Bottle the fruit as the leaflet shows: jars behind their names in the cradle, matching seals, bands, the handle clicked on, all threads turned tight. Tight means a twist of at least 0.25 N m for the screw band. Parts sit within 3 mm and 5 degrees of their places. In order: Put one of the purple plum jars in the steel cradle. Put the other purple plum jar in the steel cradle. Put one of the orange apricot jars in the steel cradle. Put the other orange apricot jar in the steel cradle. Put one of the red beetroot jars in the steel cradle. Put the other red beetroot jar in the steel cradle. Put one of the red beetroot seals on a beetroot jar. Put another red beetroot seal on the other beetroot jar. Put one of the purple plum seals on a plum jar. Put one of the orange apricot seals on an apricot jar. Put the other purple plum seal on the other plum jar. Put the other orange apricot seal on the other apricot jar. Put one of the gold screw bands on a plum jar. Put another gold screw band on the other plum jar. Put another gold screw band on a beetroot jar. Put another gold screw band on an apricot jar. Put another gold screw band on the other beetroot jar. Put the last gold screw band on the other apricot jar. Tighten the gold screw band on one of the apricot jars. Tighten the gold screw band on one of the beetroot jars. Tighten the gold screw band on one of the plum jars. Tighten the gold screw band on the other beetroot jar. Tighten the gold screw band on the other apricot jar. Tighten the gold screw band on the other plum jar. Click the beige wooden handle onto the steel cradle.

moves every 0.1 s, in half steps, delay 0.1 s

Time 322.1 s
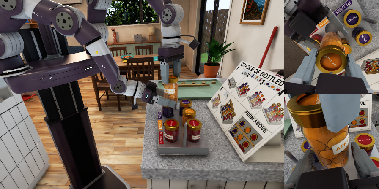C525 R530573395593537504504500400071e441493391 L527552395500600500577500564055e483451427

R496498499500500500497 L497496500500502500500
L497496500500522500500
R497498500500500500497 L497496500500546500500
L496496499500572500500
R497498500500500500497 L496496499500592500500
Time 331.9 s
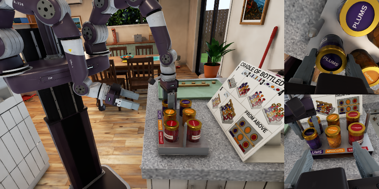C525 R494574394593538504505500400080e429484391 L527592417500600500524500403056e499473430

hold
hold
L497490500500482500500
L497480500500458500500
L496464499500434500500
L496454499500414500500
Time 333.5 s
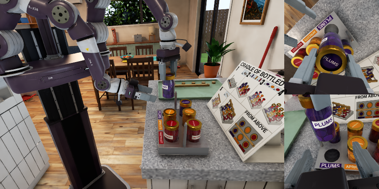C525 R513574411592537515516500401080e434488398 L527556417501600500576499565056e484449437

R512498517 L496478499500474500500
R501498506 L498490499500492500500
hold
hold
R497498500
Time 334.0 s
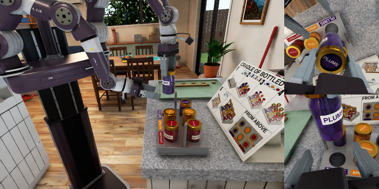C525 R516574415591537517518500402080e436489400 L527552417500600500564500577056e482446438

R500498500
R518496503 L496496499
R537494507
R552494511
R556492512500500500497
R544494511500500500497
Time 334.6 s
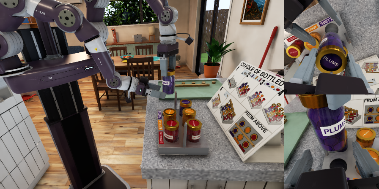C525 R524573416591537517518500402080e438491401 L527553417500600500564500577056e482446438

R525496506500500500497
R509496502500500500497 L496494499500498500500
R498496499500500500497
R496498499500500500497
R497498500500500500497 L497496500500502500500
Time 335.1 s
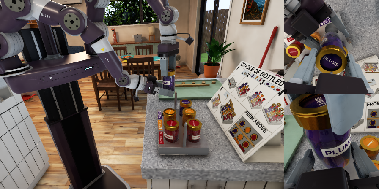C525 R531573417591538517518500402073e441493401 L527552416500600500563500578056e482446438

R497498500500500500497 L497496500500522500500
R497498500501500498497 L497496500500546500500
R496496499501500498497 L494496501501572498500
R496496499500500500497 L494496501500592500500
R496498499500500500497 L496496499500600500500
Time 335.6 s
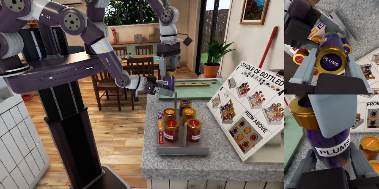C525 R531573417591537517518500402066e441493401 L528553417500600500580500560056e482446438

R497498500500498500497 L497496498500600500500
R497498500500498500497 L496496499500602500500
R497496500498500499497 L496496499499604502500
R497496500498500499497 L496496499500602500500
R499496502500500500497 L496496499500604500500
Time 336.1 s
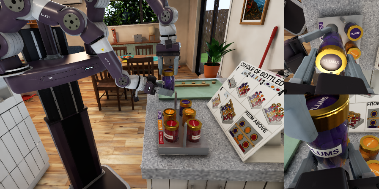C525 R531573417591537517519500402059e441493401 L527553417500600500591500459056e482446438

R496498502500500500497 L496498499500604500500
R496498502500500500497 L497498500500602500500
R497498500500500500497 L498496499500602500500
R496498502501500498497 L497496498498602499500
R494498501501498498497 L497496498498604499500
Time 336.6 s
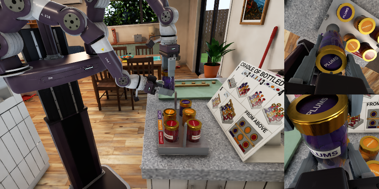C525 R531573417591538517518499402058e441493401 L527553417500600501517501401056e482447438

R494498501500498500497 L497496498497604500500
R496498502502500501497 L498496496497604500500
R496498502502500501497 L497496498497602500500
R496498502500500500497 L495496496497602500500
R496496502501500498497 L495496496497602500500
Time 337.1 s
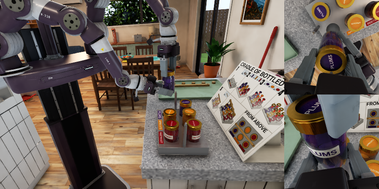C525 R531573417591538517518500402058e441493401 L527553417500600501426501432056e482447438

R498496503501498498497 L494494498499604502500
L496494499500604500500
L496496499500604500500
R497498500498500499497 L497496498500604500500
R497498500498500499497 L497496498500602500500
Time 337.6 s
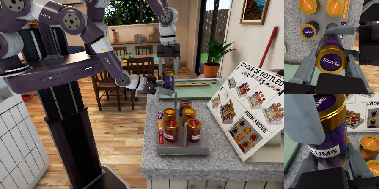C525 R531573417591538517519500402058e441493401 L527553417500600500403500524056e482447438

R496498502498500499497 L496496499500594500500
L496496499500560500500
R496498502500496500500 L496496499498524499500
R496498502500496500497
R496498502500498500497
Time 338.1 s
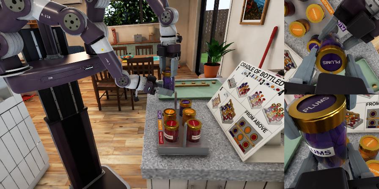C525 R531573417591537517518500402057e441493401 L527553417500600500438500578056e483447438

R496496502500498500497 L497496498498504499500
R496496502500498500497 L497496498498522499500
L497496498498538499500
L496496499500530500500
L496496499
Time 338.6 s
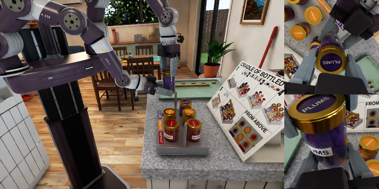C525 R531573417591537516517501401058e441493401 L527553417500600500449500586056e482447438

hold
hold
R498498503498496499522
L496496499498500499500
R496498499
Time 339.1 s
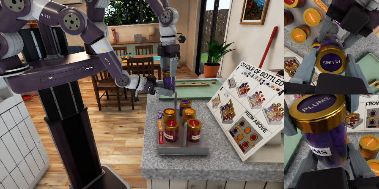C525 R531573418591537516517500402075e441493401 L527553417500600500454500589056e482447438

R492498497
R474498495
R452496491 L496498499500498500500
R428496486 L496512499499480502500
R409498482 L496530499496458505500
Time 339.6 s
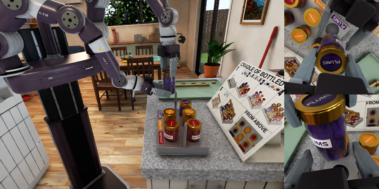C525 R526573417591537517519500402080e439491400 L527554417500600500453500588056e482447438

R398500479 L497552500498432503500
R398500479499500502500e464478491 L500568500500410500500
R426502485496500512500e469470495 L498576499500400500500
R456506492495500524500 L496574499498400499500
R462508494493500537500 L497564500498398499500
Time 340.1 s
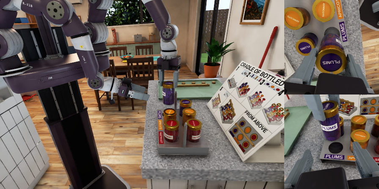C525 R502573412590541517519500402080e430483399 L527570416499600498408500538056e491456435

R456508492491500546500 L497550500500398500500
R452506491491500548500 L497532500500400500500
R448506489492502551500 L494524501498400499500
R448506489489502552500 L494524501498400499500
R447504491489500552500 L497528500500400500500
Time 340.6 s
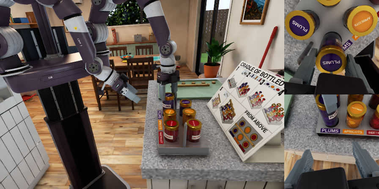C525 R491575410566574513519500402080e426469398 L528584416502600498416500445056e496465432

R449502492490500550500 L500532500500410500500
R448502489490500550500 L497530500498424499500
R447500491491500553500 L496520499498452499500
R446498492490500550500 L496508499500480500500
R453498493491500543500
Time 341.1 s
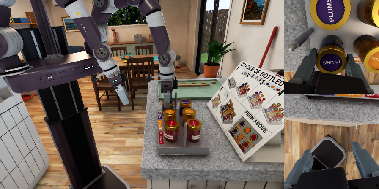C525 R478577407525597505519500402080e427462398 L528593416503600499476500403056e499472430

R465498494493500532500 L494500501
R478498496497500520500e519502502 Le499502502
L497500500
hold
hold
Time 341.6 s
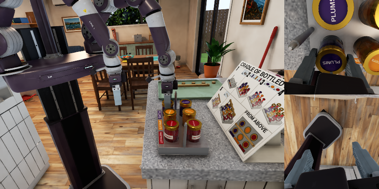C525 R470577406500600500519500402080e431462399 L528593416503600500479500402056e499472430

L497502500500502500512
L497500500
hold
L497498500
L494488501502502501500
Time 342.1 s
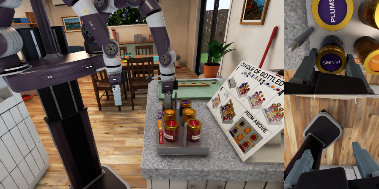C525 R470577406500600500519500402080e431462399 L528593416502600499478500402056e499473430

L494470501502502504500
L496444502500498503500
L498426509500496500472
L511436533500496500500
L523456560502496501500
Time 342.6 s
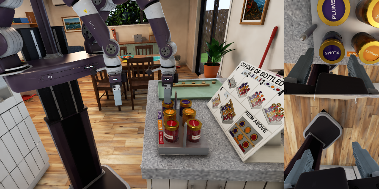C525 R470577406500600500519500402080e431462399 L527582417501600500479500402056e495464432

L532478581502496501500
L540492594500494500500
L540498600
L539498601503496500500
L539498601503494500500
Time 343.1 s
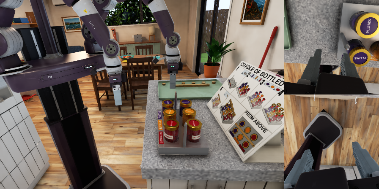C525 R470577406500600500519500402080e431462399 L537577439500600499483499401040e499461447

L539498601
L539498601501496498500
L541498603501494498500
L539498601503494500500
L539498601503494500500
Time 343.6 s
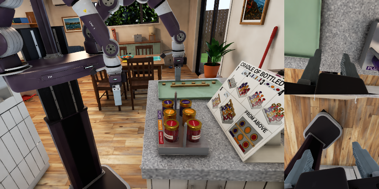C525 R470577406500600500519500402080e431462399 L549577466500600499488499401040e504466463

L539498601
L541498603501496498500
L541498603501494498500
L539498599501494498500
L529498579503496500500
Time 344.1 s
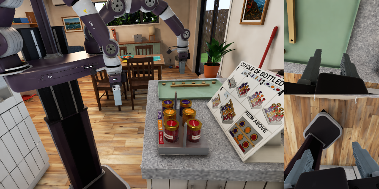C525 R470577406500600500519500402080e431462399 L561576493500600499492499400040e509475478

L518500556
L510498530502498497500
L501498508
hold
hold
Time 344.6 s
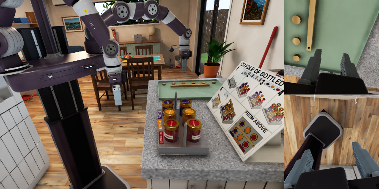C525 R470577406500600500519500402080e431462399 L566577506500600500495500400040e510483485

hold
B500507500
B500520500
B500533499
B500540499
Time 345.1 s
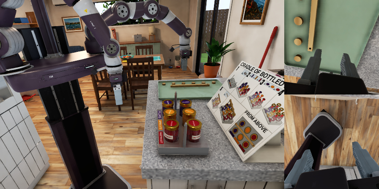C525 R472576408500600501519501402080e434462402 L568576508501600501495501400040e513483488

B500542499
B500539500
B500530500
B500515500
hold
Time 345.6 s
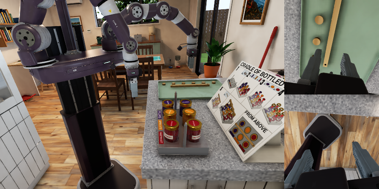C525 R488577425499600500519500402080e448462416 L584578525500600499494499400040e527483502

hold
hold
hold
hold
hold
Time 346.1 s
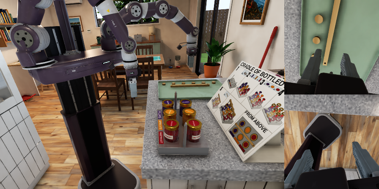C525 R487576424500600500518500402080e448462417 L583576524501600500494500400040e528483503

hold
hold
hold
Re493506500 L496500499
L499514502
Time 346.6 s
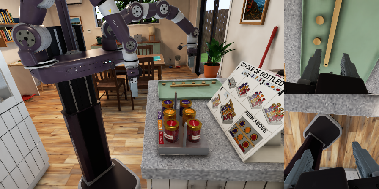C525 R487577424500600500519500402080e448462417 L583577524501600500494500400040e528483503

L499528502
L500546500
L500564497500502500500
L500554497
L497536498
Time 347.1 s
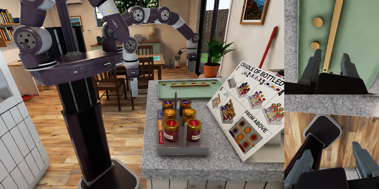C525 R487577424500600500519500402080e447462417 L584587524500600500494500400040e529492504

L496518499
hold
hold
hold
hold
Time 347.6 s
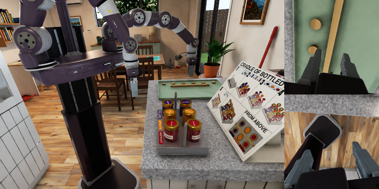C525 R487577424500600500519500402080e447462417 L584593524500600500494500400040e530496504

L498512499500500500494
L497528500
L497548500
L497560500
L497562500
